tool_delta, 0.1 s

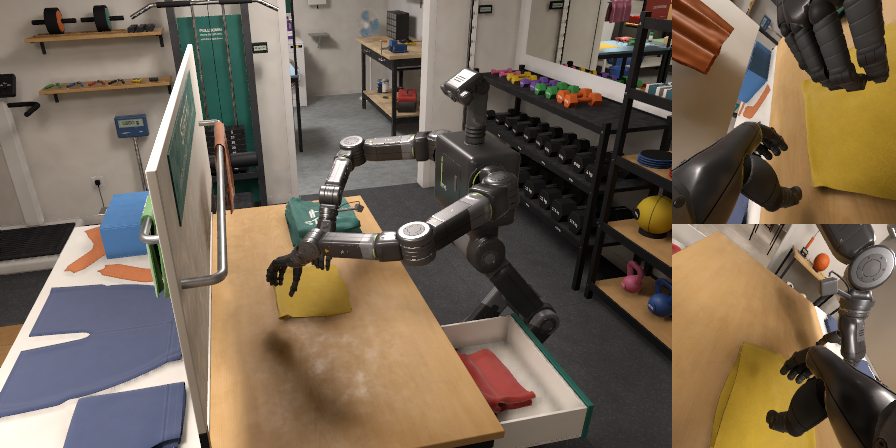R -58 918 1575, -6 100 -2, -18 -3 -98, 55, tips 15 12 124, 21 82 125, 4 82 125, -12 82 122, -28 84 110. L -191 928 1441, -26 96 -14, 60 5 -80, 55, tips 15 -12 125, 21 -82 125, 4 -82 125, -12 -82 122, -28 -84 109. Base. Camera 1837, -2 44 90, 100 3 0

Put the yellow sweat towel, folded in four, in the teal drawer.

R528524512500499486501t500499500i500500500m500500500r500500500l500500500 L507496511503498510501t500500500i500499500m500500500r500500500l500500500 B500500500
